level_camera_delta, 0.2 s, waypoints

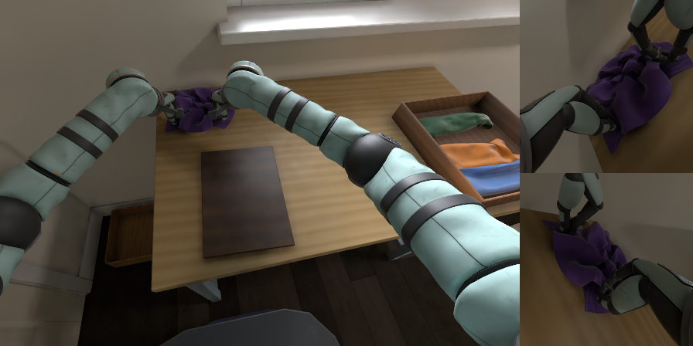R -87 474 488, -5 100 1, -52 -4 85, 0, tips 13 37 102, 17 46 103, 4 46 103. L -215 474 472, 4 100 3, 2 3 -100, 0, tips 11 -37 105, 16 -43 106, 3 -39 105. Base. Camera 492, 4 84 54, 100 -5 0

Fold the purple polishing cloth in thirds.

R502484499500503500500t499494503i501504502m500502502 L499485498500499500500t502487495i500511496m501503498 B500500500
